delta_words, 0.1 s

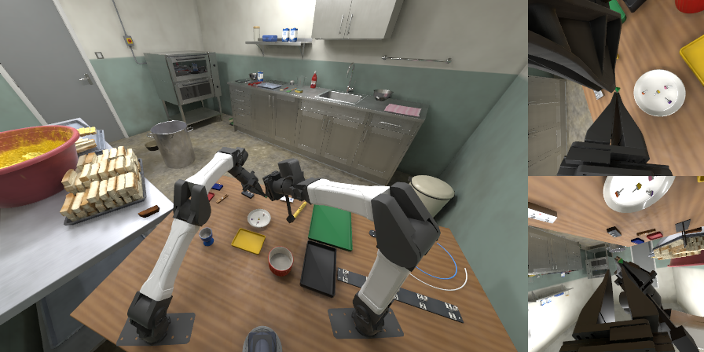R 22 521 538, -54 52 67, -76 4 -65, 19. L 1 540 550, 69 72 -8, -68 60 -42, 2. Camera 1508, 0 62 79, 100 0 0

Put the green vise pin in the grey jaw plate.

L left 1 down 9 away 6 tipnear 17 ccw 13 tipright 1 close 2
